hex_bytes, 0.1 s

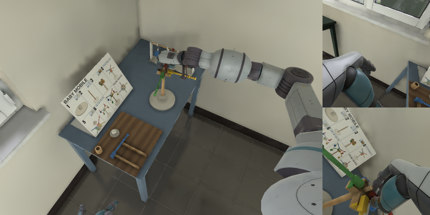R 42 947 905, -2 89 47, -91 -21 36, 10, tips 21 43 153, 33 74 154, 9 72 153. L -245 1029 176, 5 72 69, 97 -19 12, 119, tips 21 14 152, 30 -130 154, 6 -130 154. Base. Camera 1251, 1 84 55, 100 -2 0

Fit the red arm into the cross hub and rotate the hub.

8067DF7FB8507CF8CFFFF8058177FE8008008007FE7F27FE800800800800800800000800800800800800800800800800800800800
